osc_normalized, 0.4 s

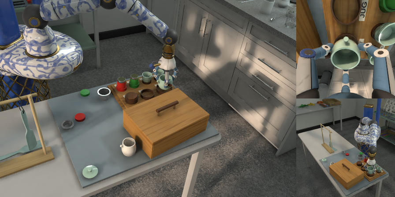R 625 236 95, 1 0 -100, -42 91 0, 69, tips 0 -42 146, 36 21 146, -38 22 147. Base. Camera 997 -916 979, -28 71 -64, 91 42 6

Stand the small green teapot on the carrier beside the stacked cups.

[-0.016, 0.003, -0.129, 0.000, 0.000, 0.000, 0.23, 0.000, 0.000, 0.000, 0.000, 0.000, 0.000, 0.000, 0.000, 0.000, 0.000, 0.000, 0.000]
